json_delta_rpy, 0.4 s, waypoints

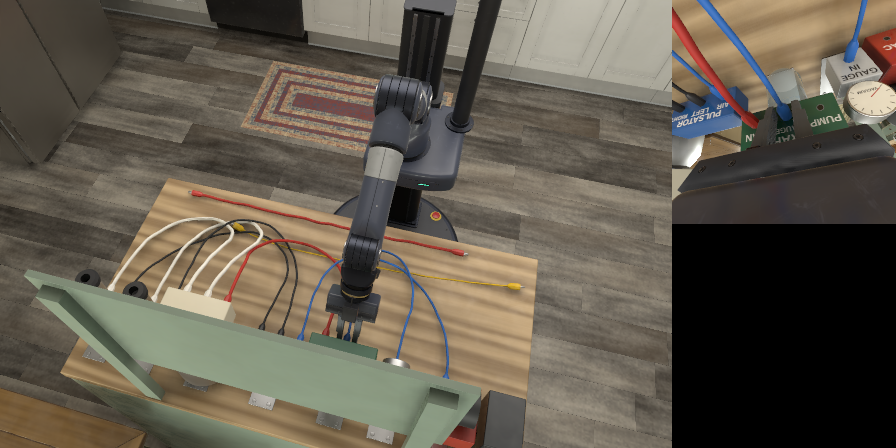R 747 -3 129, 51 0 -86, 0 100 0, 24. Base. Camera 1177 99 1288, -52 -15 -84, -26 97 -1

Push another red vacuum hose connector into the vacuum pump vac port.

{"arm": {"position": {"x": -60.3, "y": 22.5, "z": 33.6}, "rotation": {"roll": 0.1, "pitch": -0.5, "yaw": 5.3}}}
